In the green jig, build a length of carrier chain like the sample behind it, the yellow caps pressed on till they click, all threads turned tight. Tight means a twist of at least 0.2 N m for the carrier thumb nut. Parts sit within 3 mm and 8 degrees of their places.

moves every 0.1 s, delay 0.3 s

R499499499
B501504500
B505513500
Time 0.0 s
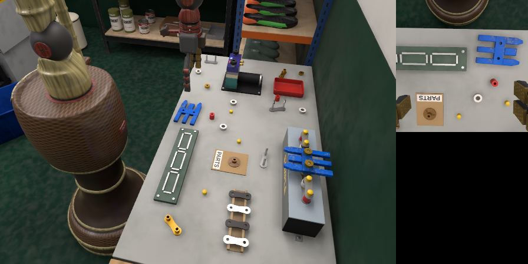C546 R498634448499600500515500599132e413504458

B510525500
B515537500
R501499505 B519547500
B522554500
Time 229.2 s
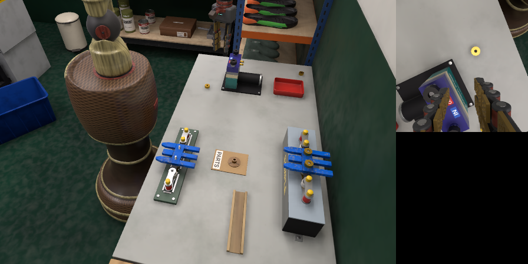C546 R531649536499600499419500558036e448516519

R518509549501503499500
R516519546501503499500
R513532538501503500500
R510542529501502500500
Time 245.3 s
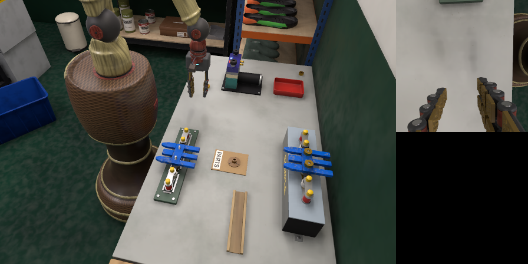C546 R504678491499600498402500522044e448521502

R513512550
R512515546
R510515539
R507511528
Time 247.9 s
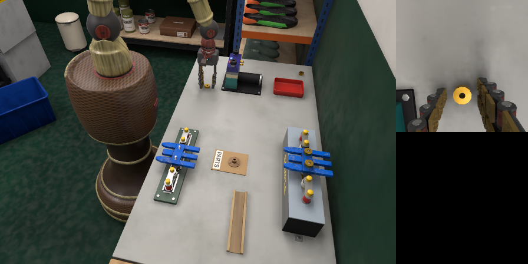C546 R514696529500600500402500522044e468534521

R499498499500500500460
hold
R499499499
R499499500500500500460
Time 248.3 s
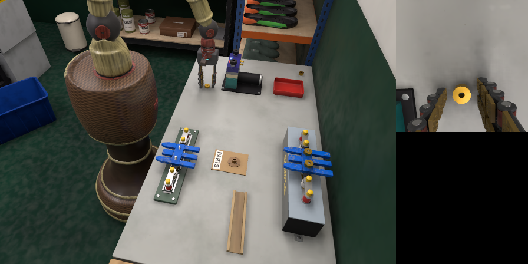C546 R514696529500600500402500522044e467534521

R499498500500500500463
R499498499
hold
hold
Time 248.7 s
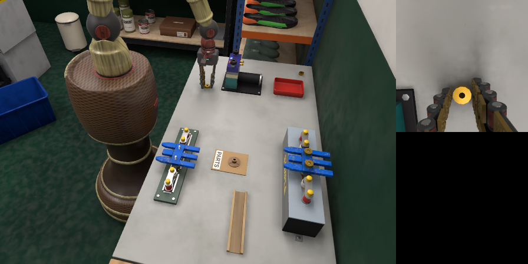C546 R514696529500600500402500522025e468534521

hold
hold
hold
hold
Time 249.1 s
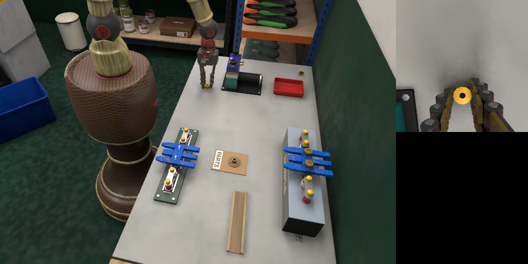C546 R514696529500600500402500522023e467534521

hold
hold
R498498499
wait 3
R499490499
R499480497
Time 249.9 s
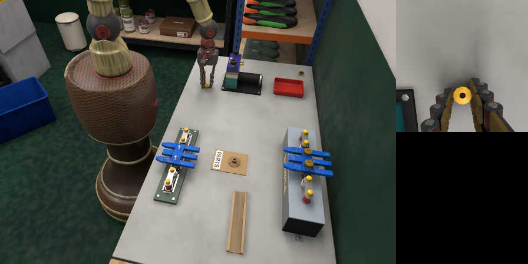C546 R514696529500600500402500522023e467533521

R496470488
R492467477500499500500
R490468464500498500500
R488474455500498500500
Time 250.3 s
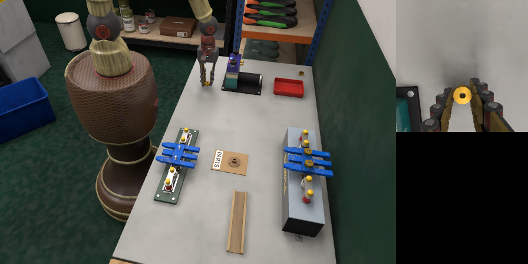C546 R514691528500600500402500522023e465531520

R486482449500498501500
R486487447499498501500
R485492446499498501500
R485495446498498500500
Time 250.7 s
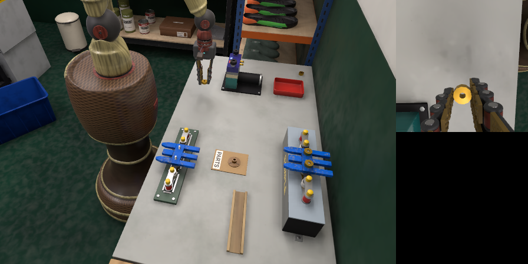C546 R510679512501600501402501519023e453523512

R484497446498498500500
R485497446499498500500
R485497445499498501500
R485497445498498501500
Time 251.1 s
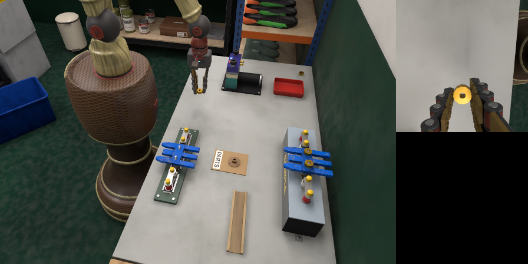C546 R504676490501600501401500516023e447520503

R485497446498497500500
R484497446
R485496446499498501500
R485496446499498501500
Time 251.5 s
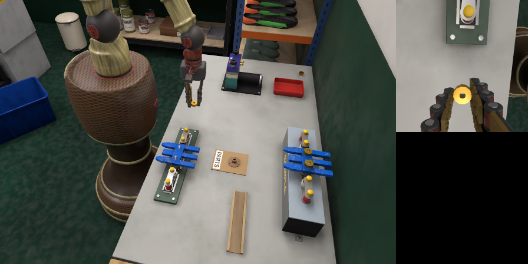C546 R499675467500600501401500513023e445520494

R485497446499498501500
R485497447498498500500
R486497450498498500500
R488497456499498500500
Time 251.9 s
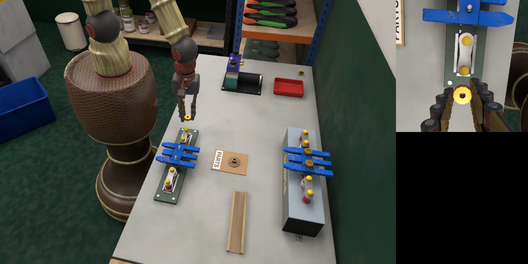C546 R493674444500600501400500510023e443521485

R491498469499498501500
R494498481
R497498492
hold
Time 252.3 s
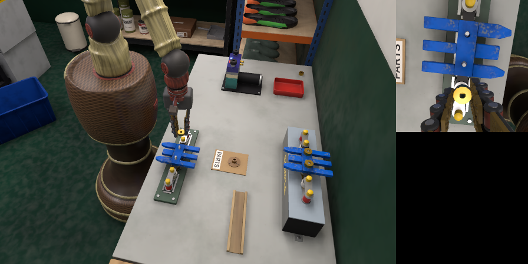C546 R488673424501600501400501507023e442523475

hold
hold
hold
R500499502
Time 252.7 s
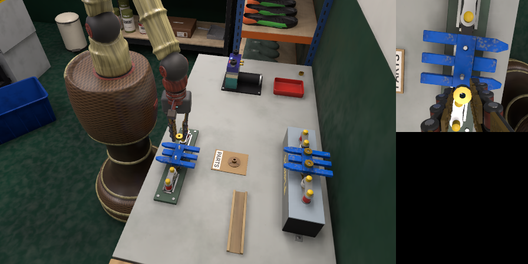C546 R487673420500600500400500506023e443524472

hold
R499499502
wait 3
R499500497
R498503493
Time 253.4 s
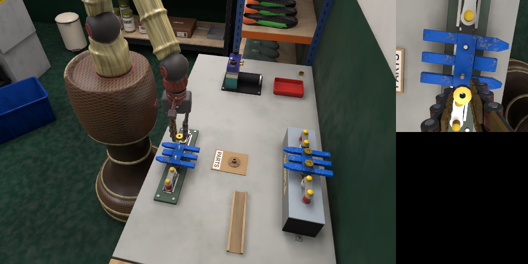C546 R487674421500600500400500506023e443524472

R498506491
R499508493
R499508497
R499508500
R499506501
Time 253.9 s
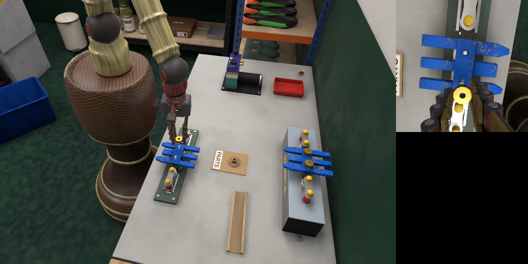C546 R486676418500600500400500506023e444526470

R499504501
hold
hold
hold
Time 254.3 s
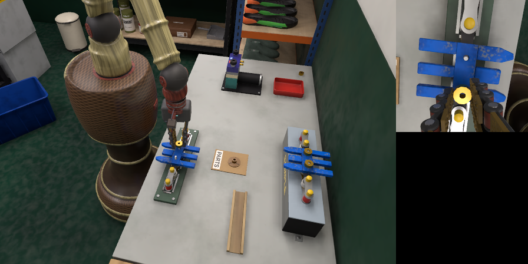C546 R486680417500600500400500506023e445528467

hold
R500502501
R500504501500502500500
R499503501500511500500
R499499500500523499500
R499499500500538499500
